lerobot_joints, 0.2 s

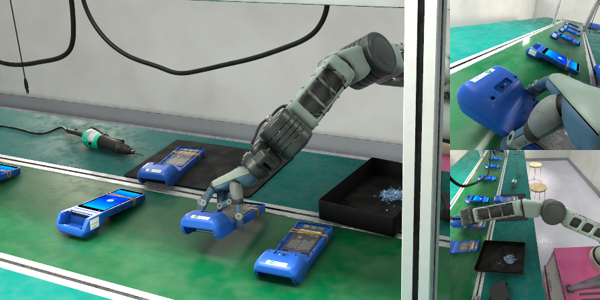R joints -69 65 34 40 -75 55 113, 503 882 796, -4 51 -86, 99 12 2, 73, tips 13 -1 106, 19 86 105, 5 84 106, -9 36 47, -18 35 42. Camera -224 2007 1496, 49 -78 -38, -86 -50 -8
{"j1.pos": -69.4, "j2.pos": 65.1, "j3.pos": 34.0, "j4.pos": 40.4, "j5.pos": -75.5, "j6.pos": 55.0, "j7.pos": 112.7, "grip.pos": 91, "thumb_x.pos": 13.5, "thumb_y.pos": -1.1, "thumb_z.pos": 105.6, "index_x.pos": 19.2, "index_y.pos": 85.6, "index_z.pos": 105.3, "middle_x.pos": 5.1, "middle_y.pos": 83.6, "middle_z.pos": 105.7, "ring_x.pos": -8.7, "ring_y.pos": 36.2, "ring_z.pos": 46.6, "little_x.pos": -18.3, "little_y.pos": 35.0, "little_z.pos": 42.4}

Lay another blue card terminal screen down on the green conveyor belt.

{"j1.pos": -73.0, "j2.pos": 69.7, "j3.pos": 33.8, "j4.pos": 31.8, "j5.pos": -74.8, "j6.pos": 56.6, "j7.pos": 109.8, "grip.pos": 73, "thumb_x.pos": 15.2, "thumb_y.pos": 37.7, "thumb_z.pos": 102.6, "index_x.pos": 18.7, "index_y.pos": 60.0, "index_z.pos": 108.0, "middle_x.pos": 5.4, "middle_y.pos": 64.4, "middle_z.pos": 104.2, "ring_x.pos": -8.8, "ring_y.pos": 36.4, "ring_z.pos": 46.3, "little_x.pos": -17.9, "little_y.pos": 35.0, "little_z.pos": 42.5}
